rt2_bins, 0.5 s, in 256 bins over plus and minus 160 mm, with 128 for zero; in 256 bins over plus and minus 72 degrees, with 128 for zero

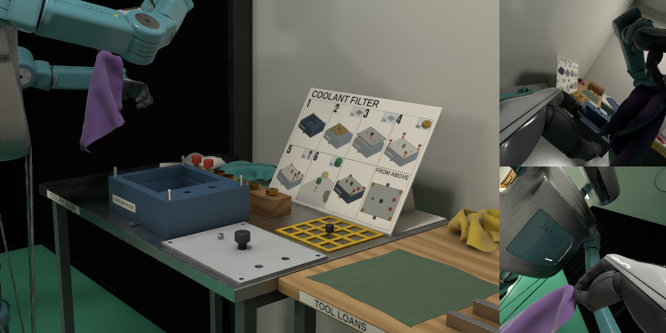R 383 -10 368, -36 30 -88, -67 57 47, 0, tips 16 42 123, 21 55 125, 5 53 124. L 466 46 222, -72 -64 -26, -66 75 0, 59, tips 15 -10 125, 21 -84 125, 4 -84 125. Base. Camera -447 -1663 511, 60 76 -24, 79 -62 0

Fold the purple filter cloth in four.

0 128 128 128 128 128 128 254 128 128 128 128 128 128 128 128 128 125 124 127 128 128 128 96 128 127 128 128 128 128 128 128 128 128 128 128
